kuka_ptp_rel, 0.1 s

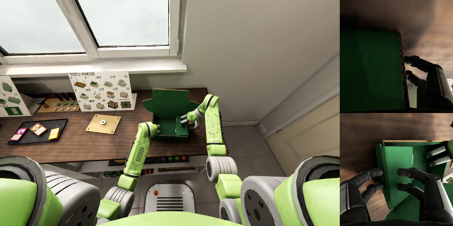R joints 2 -10 55 61 157 136 49, 493 -98 82, -3 45 -89, 8 89 45, 27, tips 18 -33 133, 18 9 130, -18 8 130, -18 -36 138. L joints -15 -21 33 91 144 88 79, 508 127 14, 50 4 -87, -2 100 3, 10, tips 19 11 127, 18 -15 127, -18 -17 128, -18 4 131. Torso joints 728. Base. Head 0 54. Camera 105 -1 765, 59 0 -81, 0 -100 0

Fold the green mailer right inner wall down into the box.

R: PTP_REL {A1 0.03, A2 0.08, A3 -0.38, A4 -0.03, A5 0.30, A6 -0.49, A7 0.16}
R: GRIP(25.9)
L: GRIP(6.8)
